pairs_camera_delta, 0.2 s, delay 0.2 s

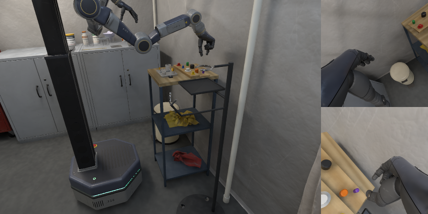R 266 -324 1174, 4 89 45, 83 -28 48, 15, tips 15 25 124, 15 68 125, 6 43 75, -10 40 66, -21 39 59. L -235 -628 1428, 4 89 45, -95 17 -25, 96, tips 15 12 123, 21 -106 124, 4 -106 125, -13 -107 122, -28 -104 102. Base. Camera 1231, -4 -89 -45

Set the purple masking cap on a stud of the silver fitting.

R: position x=+3 y=+59 z=+31 rotation rx=+0.0 ry=-1.0 rz=-0.6 grip=+1 thumb thumb_x=+0 thumb_y=+0 thumb_z=+0 index index_x=+0 index_y=+0 index_z=+0 middle middle_x=+0 middle_y=+0 middle_z=+0 ring ring_x=+0 ring_y=+0 ring_z=+0 little little_x=+0 little_y=+0 little_z=+0 | L: position x=+0 y=+0 z=+0 | base forward=+0 left=+0 turn_left=+0.0
